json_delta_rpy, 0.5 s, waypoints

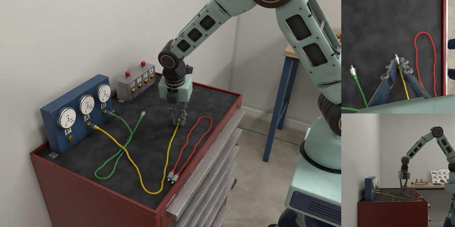R 505 -43 23, 4 -25 -97, -98 -21 1, 13. Base. Camera 100 759 646, 40 -73 -55, -88 -48 0

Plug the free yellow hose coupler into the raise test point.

{"arm": {"position": {"x": 4.6, "y": -6.5, "z": 42.6}, "rotation": {"roll": 0.0, "pitch": -0.1, "yaw": 11.1}, "grip": 0.00}}
